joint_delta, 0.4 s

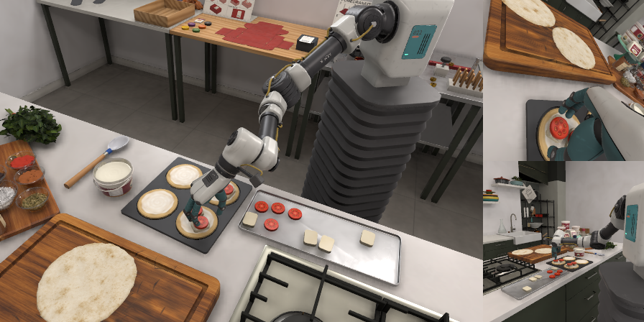R joints 14 54 63 20 -66 60, 386 -732 62, 0 0 -100, 28 -96 0, 53, tips 15 13 124, 23 80 125, 6 81 125, -10 41 63, -21 39 57. Torso joints 449. Base. Camera 977 -815 758, -74 21 -64, 22 97 6

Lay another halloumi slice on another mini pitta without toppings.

R385511714539483490501t500500500i500500500m500500500r500500502l500500502 B500500500
